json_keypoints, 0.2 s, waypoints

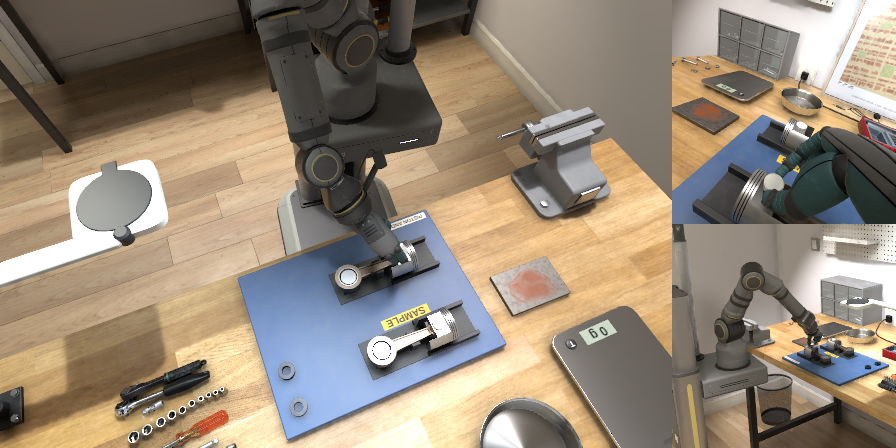R 447 1 88, -7 46 -89, 99 15 0, 8, tips 13 26 104, 13 55 105, 6 37 56. Base. Camera 764 -169 766, -50 10 -86, 23 97 -3
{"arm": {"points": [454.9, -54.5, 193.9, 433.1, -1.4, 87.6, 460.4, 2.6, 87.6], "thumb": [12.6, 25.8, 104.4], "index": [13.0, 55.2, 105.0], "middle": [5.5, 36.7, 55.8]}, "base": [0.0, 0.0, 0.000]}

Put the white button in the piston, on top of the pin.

{"arm": {"points": [454.9, -54.5, 189.9, 436.9, -0.9, 83.6, 456.7, 2.0, 83.6], "thumb": [13.5, 30.1, 103.3], "index": [13.6, 50.8, 103.9], "middle": [5.5, 37.7, 55.1]}, "base": [-0.1, -0.1, 0.000]}
